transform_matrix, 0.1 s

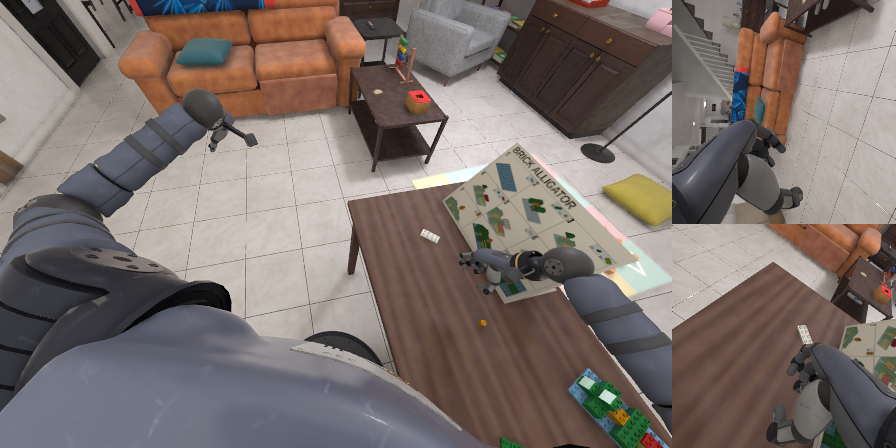R 449 -250 114, -28 1 -96, 75 62 -21, 27, tips 16 18 106, 16 76 108, 6 44 74, -10 40 67, -21 39 60. L 513 560 302, -11 57 -82, -98 -19 0, 34, tips 15 -13 124, 15 -80 125, 6 -44 74, -10 -40 66, -21 -39 59. Base. Camera 115 26 731, 50 20 -84, 37 -93 0
right matrix: -0.595 0.755 -0.278 0.449 0.784 0.620 0.006 -0.250 0.177 -0.215 -0.961 0.114; gripper: 0.027; thumb: 0.016 0.018 0.106; index: 0.016 0.076 0.108; middle: 0.006 0.044 0.074; ring: -0.010 0.040 0.067; little: -0.021 0.039 0.060
left matrix: 0.156 -0.982 -0.108 0.513 -0.802 -0.190 0.566 0.560 -0.577 -0.001 -0.817 0.302; gripper: 0.034; thumb: 0.015 -0.013 0.124; index: 0.015 -0.080 0.125; middle: 0.006 -0.044 0.074; ring: -0.010 -0.040 0.066; little: -0.021 -0.039 0.059
base: 0.000 0.000 0.000

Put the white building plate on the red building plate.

right matrix: -0.475 0.850 -0.227 0.476 0.870 0.493 0.023 -0.227 0.131 -0.187 -0.974 0.107; thumb: 0.016 0.017 0.107; middle: 0.006 0.044 0.075; little: -0.021 0.038 0.059
left matrix: 0.155 -0.982 -0.108 0.513 -0.802 -0.189 0.566 0.560 -0.576 -0.001 -0.817 0.302; middle: 0.007 -0.044 0.074; little: -0.022 -0.039 0.060
